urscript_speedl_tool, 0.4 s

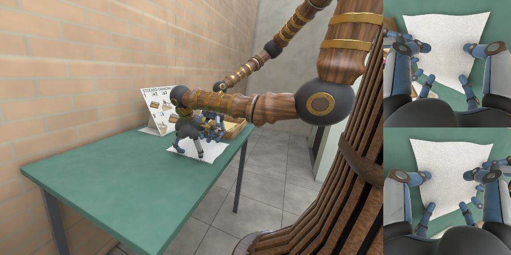R 98 336 894, -23 86 -44, -91 -35 -20, 108, tips 0 -64 179, 64 0 179, 0 64 179, -65 1 179. L 32 335 771, 24 86 44, 34 35 -87, 109, tips 0 64 179, 64 0 179, 0 -65 179, -65 -1 179. Base. Camera 378, 1 31 95, 100 -4 0

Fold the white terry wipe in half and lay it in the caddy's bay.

speedl(in_tool([-0.019, -0.019, 0.004, 0.11, -0.11, 0.00]), a=5) # right
rq_move(160) # right
set_thumb([0.000, 0.040, 0.000]) # right
set_index([-0.036, 0.000, 0.000]) # right
set_middle([0.000, -0.038, 0.000]) # right
set_ring([0.034, 0.000, 0.000]) # right
speedl(in_tool([-0.021, 0.017, 0.005, -0.10, -0.11, 0.00]), a=5) # left
rq_move(158) # left
set_thumb([0.000, -0.037, 0.000]) # left
set_index([-0.036, 0.000, 0.000]) # left
set_middle([0.000, 0.039, 0.000]) # left
set_ring([0.035, 0.001, 0.000]) # left
set_base([0.000, 0.000, 0.000])
